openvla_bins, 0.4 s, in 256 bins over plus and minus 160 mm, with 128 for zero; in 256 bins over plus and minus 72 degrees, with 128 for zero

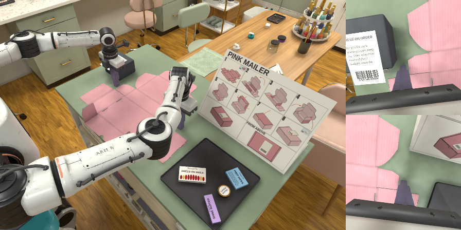R 32 46 996, 3 69 72, 75 46 -48, 0. L -281 -156 1184, -3 66 75, 75 51 -42, 0. Base. Camera 776, 0 -68 -74

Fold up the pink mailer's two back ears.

122 123 131 128 128 128 0 135 132 124 128 128 128 0 128 128 128
